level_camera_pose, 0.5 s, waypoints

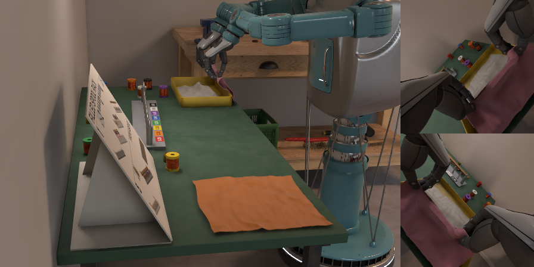R 45 435 2004, 13 99 2, -94 13 -31, 0, tips 15 39 124, 21 53 125, 4 54 124. L 75 434 1842, 13 99 2, 99 -13 4, 0, tips 17 -39 123, 21 -54 125, 4 -55 125. Base. Camera 535, 1 34 94, 100 -3 0
R511609751513599502406513469000t500500500i500500500m500500500 L519609711513599502599487504000t500500500i500500500m500500500 B500500500

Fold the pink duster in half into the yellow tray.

R502614749508600502405508469000t501507498i499494498m500499499 L510614709509600500600491505000t499495498i500504498m500501499
